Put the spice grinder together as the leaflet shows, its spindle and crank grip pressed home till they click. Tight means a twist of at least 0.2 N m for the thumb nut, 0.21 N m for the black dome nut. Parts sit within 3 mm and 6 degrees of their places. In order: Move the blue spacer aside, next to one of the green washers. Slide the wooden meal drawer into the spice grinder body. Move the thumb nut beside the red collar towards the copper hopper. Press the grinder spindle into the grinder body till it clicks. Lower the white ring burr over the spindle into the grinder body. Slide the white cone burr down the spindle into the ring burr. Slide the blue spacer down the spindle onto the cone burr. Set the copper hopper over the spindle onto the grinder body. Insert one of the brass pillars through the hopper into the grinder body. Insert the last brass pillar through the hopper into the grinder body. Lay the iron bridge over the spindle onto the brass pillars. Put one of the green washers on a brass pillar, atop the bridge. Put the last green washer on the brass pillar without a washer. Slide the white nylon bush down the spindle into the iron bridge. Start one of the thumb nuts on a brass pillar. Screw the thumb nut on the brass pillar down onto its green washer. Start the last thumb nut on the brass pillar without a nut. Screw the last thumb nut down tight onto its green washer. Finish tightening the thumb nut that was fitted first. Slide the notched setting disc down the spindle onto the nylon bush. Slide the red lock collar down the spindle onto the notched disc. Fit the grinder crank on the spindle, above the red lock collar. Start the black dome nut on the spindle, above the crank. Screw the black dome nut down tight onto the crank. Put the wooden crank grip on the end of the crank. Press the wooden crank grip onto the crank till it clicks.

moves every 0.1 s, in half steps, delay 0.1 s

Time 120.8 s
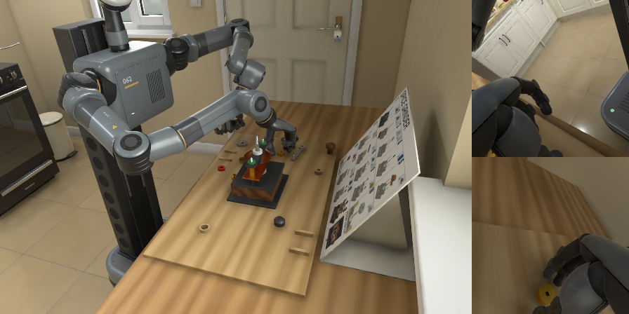C531 R525640491501600500588500548038t517519624i526574625m506574625r487540567e426606437 L483637519500600501578499562029t517485608i527422609m506456574r487460566e496572618

hold
hold
hold
Rt500506500i500495500m500494500
hold
Rt500506500i499495500m500494500
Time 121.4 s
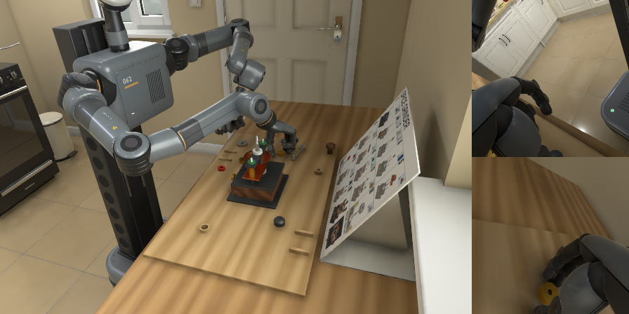C531 R525641492501600500588499548030t517524624i526571625m506570625r487540567e426606437 L483637519500600501578499562029t517485608i527422609m506456574r487460566e496572618

Rt500505500i499495500m500494500
Rt500504500i499495500m500494500
Rt500504500i499494500m500494500
Rt500500499i499494500m500499499
Rt500502500i500499500m500498499
